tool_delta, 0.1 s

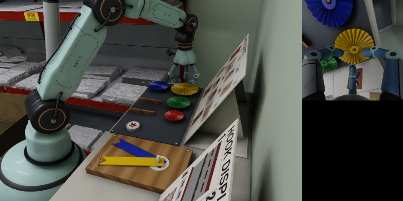R 126 443 951, 0 100 0, 97 0 25, 47, tips 0 -32 133, 28 16 133, -27 16 132. Camera 498, -2 49 87, 100 5 0

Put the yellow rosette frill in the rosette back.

R504503504500500501501t500500500i500500500m500500500
